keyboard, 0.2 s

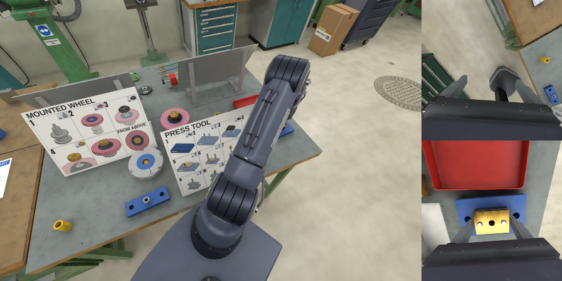R 343 683 586, 0 100 0, 90 0 44, 81. L -602 412 -208, 0 100 0, 23 0 97, 110. Base. Head -52 55. Camera 739, 0 82 58, 100 0 0

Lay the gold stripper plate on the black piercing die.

R> z7
